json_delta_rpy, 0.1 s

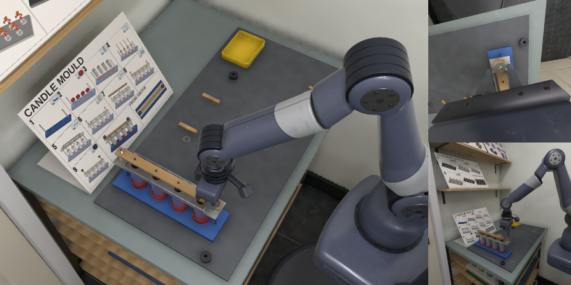R 411 227 161, 0 0 -100, -24 97 0, 33. Base. Camera 102 642 1166, 34 -44 -83, -79 -62 1

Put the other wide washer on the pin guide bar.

{"arm": {"position": {"x": 9.3, "y": -6.3, "z": 4.1}, "rotation": {"roll": 0.0, "pitch": 0.0, "yaw": -2.9}, "grip": 0.34}}
